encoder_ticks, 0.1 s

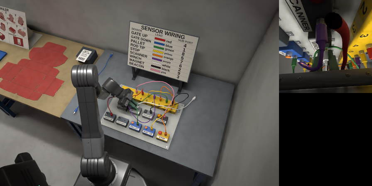R joints -20 48 103 -46 59 149, 501 -33 886, -4 -68 -73, 100 -5 0, 13. Torso joints 463. Base. Camera -119 -367 2116, 49 24 -84, 34 -94 -6
1818,2597,3215,1519,2722,3740,13,463,0,0,2048

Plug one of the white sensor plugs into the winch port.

1818,2597,3215,1519,2722,3739,0,463,0,0,2048
